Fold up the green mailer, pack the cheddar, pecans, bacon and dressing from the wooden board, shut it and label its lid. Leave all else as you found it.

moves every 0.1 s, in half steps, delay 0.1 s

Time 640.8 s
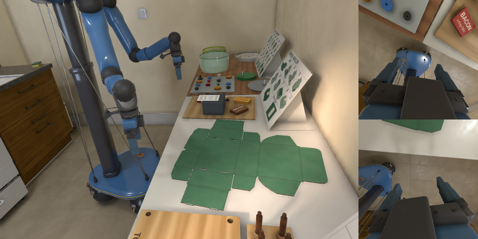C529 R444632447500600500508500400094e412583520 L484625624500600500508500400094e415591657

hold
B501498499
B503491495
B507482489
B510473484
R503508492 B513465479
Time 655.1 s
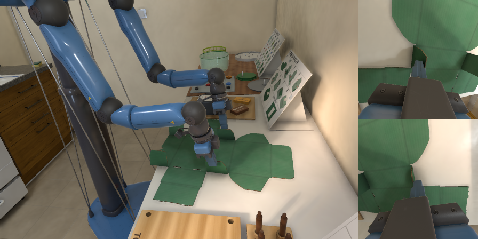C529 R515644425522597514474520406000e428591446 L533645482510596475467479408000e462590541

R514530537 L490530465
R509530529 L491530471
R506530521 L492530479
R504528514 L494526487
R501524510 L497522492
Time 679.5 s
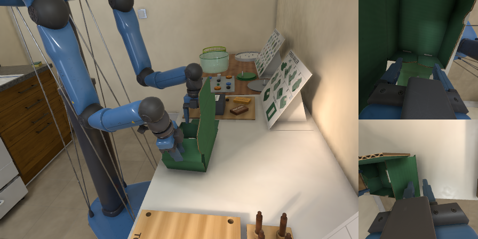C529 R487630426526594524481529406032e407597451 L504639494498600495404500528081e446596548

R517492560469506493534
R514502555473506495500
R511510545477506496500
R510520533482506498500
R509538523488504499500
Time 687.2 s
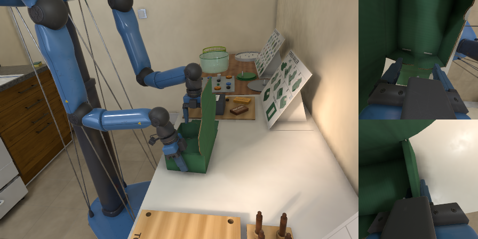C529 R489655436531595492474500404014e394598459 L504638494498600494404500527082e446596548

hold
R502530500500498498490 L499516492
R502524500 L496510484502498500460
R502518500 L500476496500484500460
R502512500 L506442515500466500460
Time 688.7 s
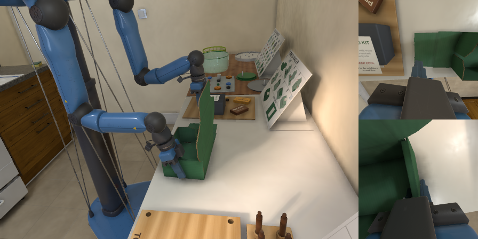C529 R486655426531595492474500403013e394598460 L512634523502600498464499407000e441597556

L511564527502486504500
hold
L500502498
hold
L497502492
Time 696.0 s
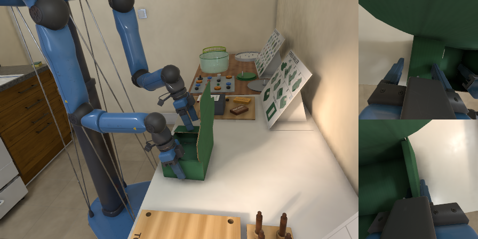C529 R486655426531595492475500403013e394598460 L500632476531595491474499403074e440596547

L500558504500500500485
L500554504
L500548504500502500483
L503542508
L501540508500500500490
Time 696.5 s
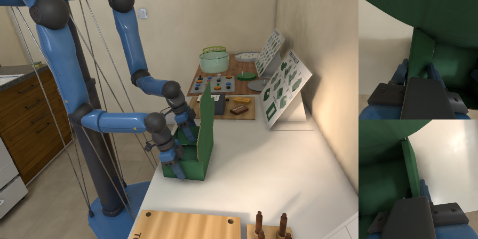C529 R486656426530595492474500403013e394598460 L500647477532594492474500403047e439597549

L503532510500500500490
L503522508
L504514514
L506504521
L507502527
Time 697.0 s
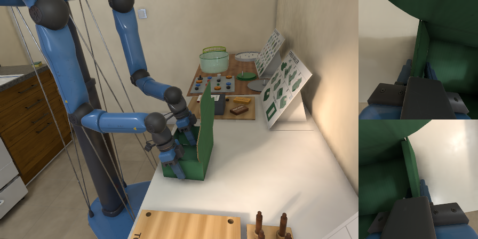C529 R486655426530595492474500403013e394598460 L500654479531594491474499403037e438597551

L507500527502500500463
L504500516
L502498502
L500498496500500498500
hold
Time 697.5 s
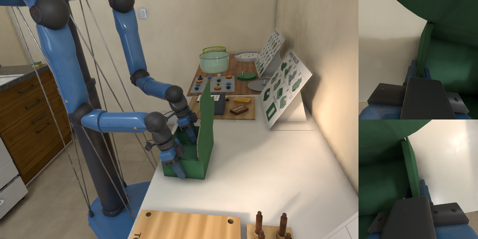C529 R486655427531595492474500403013e394598460 L501654482531595492474500403014e437597552

L500498498
hold
hold
L500498498
hold
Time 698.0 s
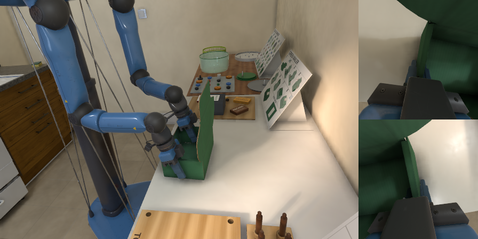C529 R486655426531595492475500403013e394598460 L501654482532595492474500403013e437597552

hold
L500496496
hold
hold
hold
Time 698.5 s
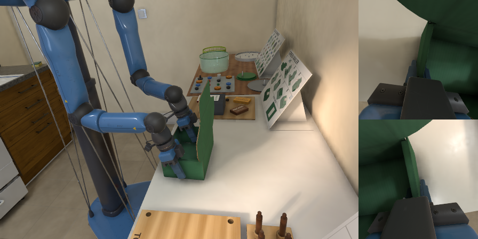C529 R486655426531595492474500403013e394598460 L501654482532595492474501403012e437597552

L500502498498500500508
L500508500
L498512500
L498516500
L498522500
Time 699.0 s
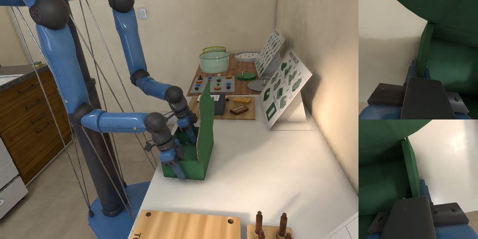C529 R486655426531595492474500403013e394598460 L501654482531595492474500403012e438597552

L498526502500500500508
L498530502
L498530502
hold
L500528502
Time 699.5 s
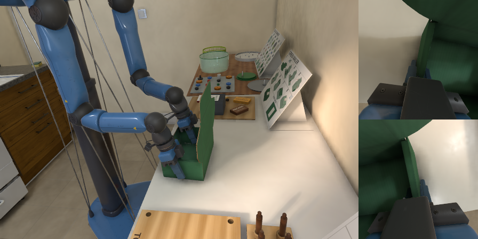C529 R486655426530595492474500404013e394598460 L501655481530595492474500403014e438597551

hold
hold
L500510502500502496490
R504500502500498496523 L500496502500500496522
L500494502
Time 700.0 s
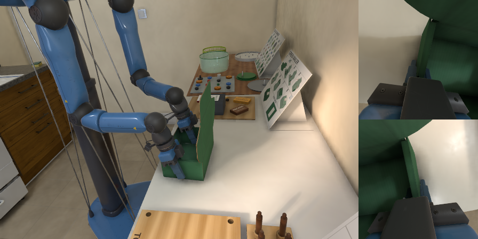C529 R486655426530595492474500404013e394598460 L501656481530595492475500403014e438597552

R502502500500500496500
hold
hold
L500500500
hold
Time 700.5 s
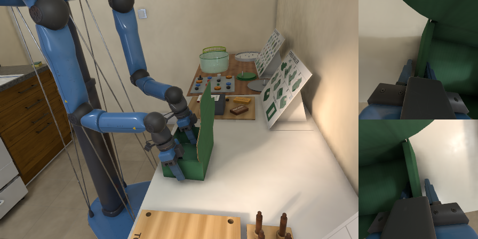C529 R486655426531595492474500403036e394598460 L501655482531595492475500403036e437597552

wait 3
L502502500
hold
L502502502
hold
L500502500
R500498500500500500524 L500494500500502500534
R500458500 L500450500
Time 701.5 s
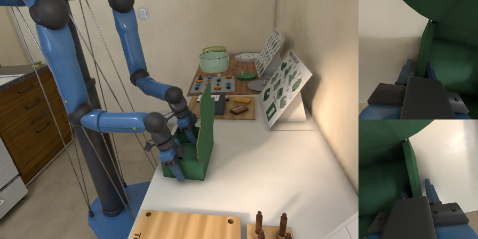C529 R486655426531595492474500403036e394598460 L501655482531595492474500403036e437597552

R502412498 L502400500
R498392498 L505380506
R491394493498494500500 L512386519
R471410473495476507500 L533414547502504502500
R450432451491458513500 L555448576502508504500
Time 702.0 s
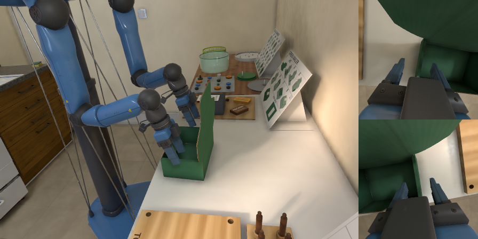C529 R484631425531595492479499402060e395598459 L503629485531594491473500404070e439597551

R433464437490446517500 L567476593503508506500
R422494430490440519500 L571492599503508506500
R426524432490442519500 L572500601504510504500
R437542443490450515500 L570500601504510504500
R462532466493470509500 L570500601502510504500
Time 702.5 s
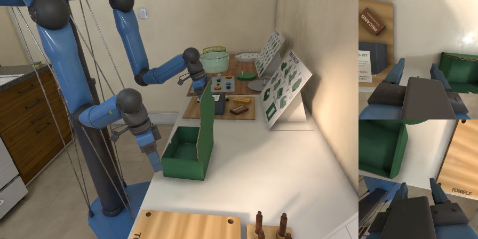C529 R466628408519598497530491405060e397598458 L522624511526596490465500406070e442597554

R487512489 L572500601502508504500
L572500601504508504500
L572500601504510504500
L572500601504510504500
L572500601504508504500
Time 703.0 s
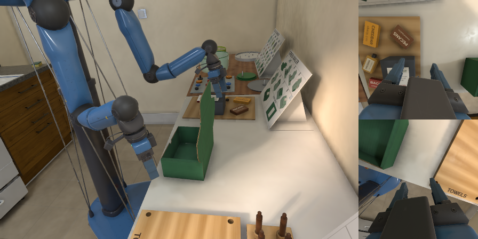C529 R463631405517598496538490408060e397598458 L539624536521597490457500410070e453595556

L572498601502508504500
L572498601502510504500
L570500601504510504500
L567508597504508504500
L558538582502508504500
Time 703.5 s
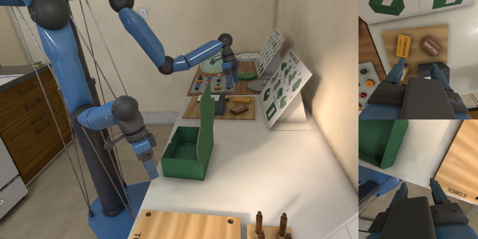C529 R463631405517598496538490408060e397598458 L560625566515598490448500415070e472588564

L545562563502506502500
L524544534
L507514509502500500500
R498500498 L500500500
hold
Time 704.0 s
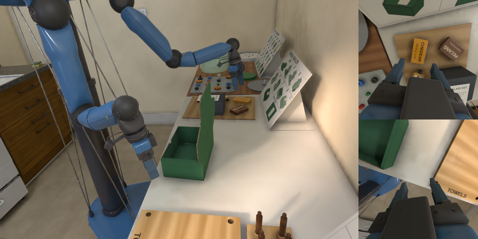C529 R463631405517598496538490408060e397598458 L568634577513599491445499416070e482582569

hold
hold
hold
R498498500
R498498500
hold
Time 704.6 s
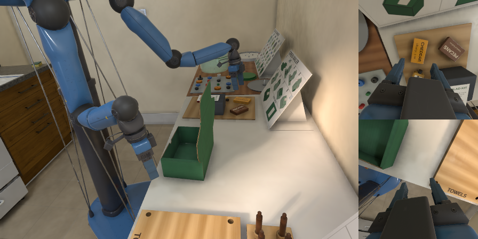C529 R463631405517598496538490408060e397598458 L568634577513599491445500416070e482582569

hold
L508530495500502500500
L515562490
L517572490
L513570492
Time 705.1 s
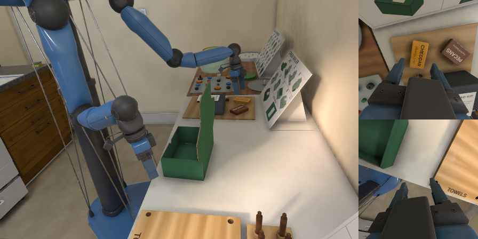C529 R463631405517598496538490408060e397598458 L570643576513599491445499417070e483581569

L509556495
L504542496
L502520498
hold
L500500500
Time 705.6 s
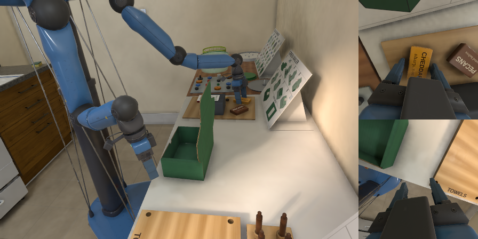C529 R463631405517598496538490408060e397598458 L572654575513599491445500417070e487578569

L500500500500500500471
L500500500
hold
hold
hold
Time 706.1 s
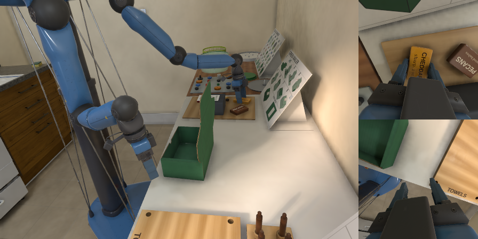C529 R463631405517598496538490408060e397598458 L572654575513599491444500417050e487578569

hold
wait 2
L500444500
L495392494
L475386475500498500500
L450410449500496500500
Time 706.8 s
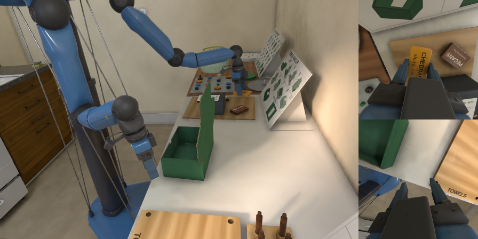C529 R463631405517598496538490408060e397598458 L571640574514599491445500417049e485580568

L429448427500494500500
L416482411500492502500
L411498405498492502500
L409500406498492502500
L409500406498490502500
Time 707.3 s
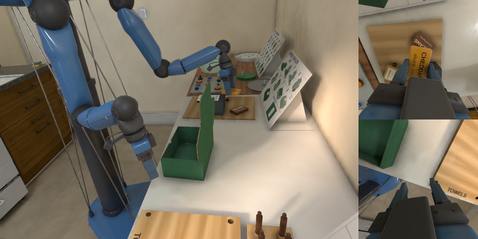C529 R463631405517598496538490408060e397598458 L553630554514599492450501414049e467591560

L409500406500490500500
L409500406500492500500
L409500406498492500500
L411500403498490500500
L414500401498490502500
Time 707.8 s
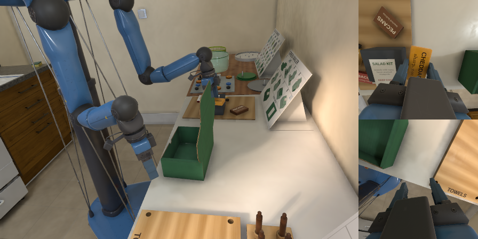C529 R463631405517598496538490408060e397598458 L526631526515599494458501409049e447596556

L424500396498492502500
L437502388498492500500
L450502379498492500500
L460502374498492502500
L464502373498490502500
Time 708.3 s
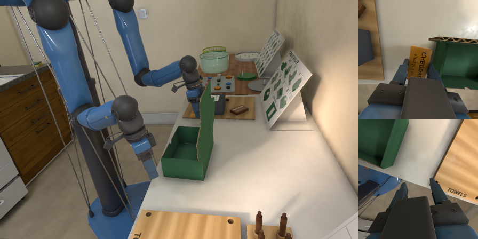C529 R463631405517598496538490408060e397598458 L508631496515599495466501406049e442597551

L464502373498490500500
L464502373498492500500
L467500383498492500500
L478498428
L491498473
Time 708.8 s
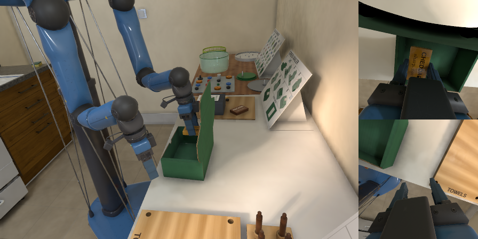C529 R463631405517598496538490408060e397598458 L500632466515599496474501404049e449592533

hold
hold
hold
hold
L500536500
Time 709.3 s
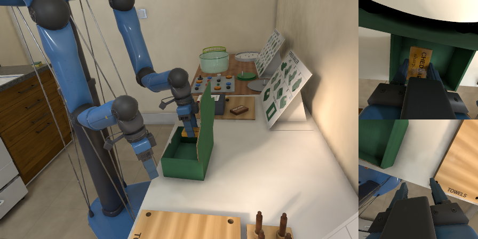C529 R463631405517598496538490408060e397598458 L499632462515599496474500403049e449591531

L498572502
L498584502
L500580500
L500566500
L500546500
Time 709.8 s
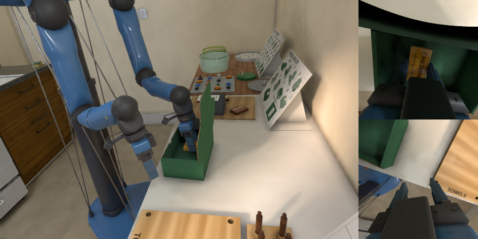C529 R463631405517598496538490408060e397598458 L499651462515599496474500403049e448592533

L500526500
L500512500500498500512
hold
L498502500500500500500
hold
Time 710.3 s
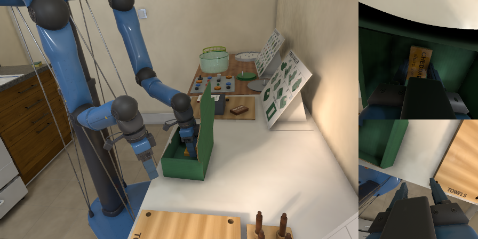C529 R463631405517598496538490408060e397598458 L499656462515599496475500403049e449592533

hold
L500500500
hold
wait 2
L500448500
L500398502500500500514
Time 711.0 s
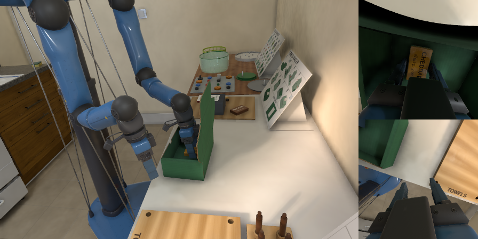C529 R463631405517598496538490408060e397598458 L499657462515599496475500403061e449592533

L503384512500498500500
L507394529500494500500
L517424564502486500500
L527458598502478502500
L533482613500474502500
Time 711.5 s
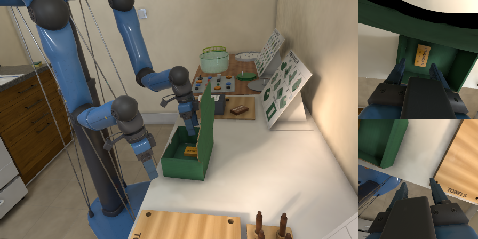C529 R463631405517598496538490408060e397598458 L501630469516599496480500402072e448593536

L533496617500474500500
L531500617502474500500
L533500617502472500500
L543500612502472500500
L556500606502472500500
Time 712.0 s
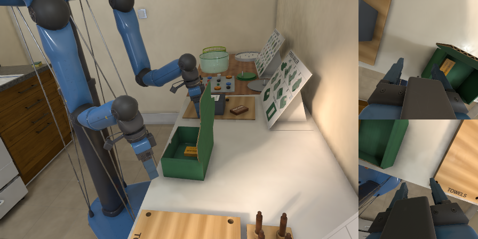C529 R463631405517598496538490408060e397598458 L510628501516599500505499400075e444596550

L573500594502472500500
L588500581502472500500
L597500572502472500500
L600500567502474500500
L602500567502474498500
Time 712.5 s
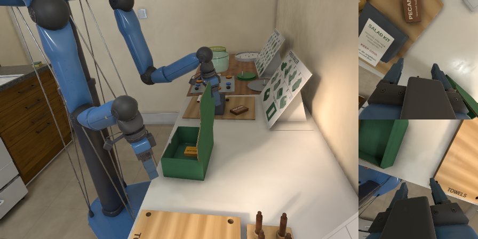C529 R463631405517598496538490408060e397598458 L530628525514599504530500405075e452595552

L600502565500474498500
L591522560500476498500
L576538552502480498500
L544528531502488500500
L515508510
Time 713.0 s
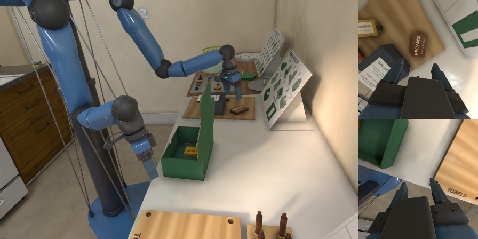C529 R463631405517598496538490408060e397598458 L555633541513599508551500414075e471589553

hold
L498498500500500498500
hold
L502506502
L511530505500502500500
